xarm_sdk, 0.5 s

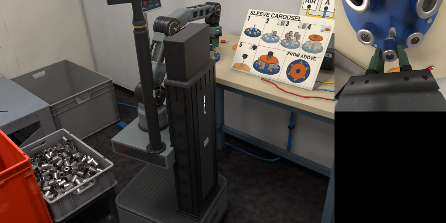R -49 -478 922, 0 0 -100, 86 -51 0, 33. Base. Camera -794 1132 1543, 49 -72 -50, -85 -51 -9
arm.set_servo_cartesian([-48.7, -478.4, 922.4, -180.0, 0.0, 59.1])
arm.set_gripper_position(296)
base.move(0.0, 0.0, 0.0)

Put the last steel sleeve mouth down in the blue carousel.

arm.set_servo_cartesian([-48.8, -478.5, 907.5, -180.0, 0.0, 58.6])
arm.set_gripper_position(0)
base.move(0.0, -0.1, 0.0)
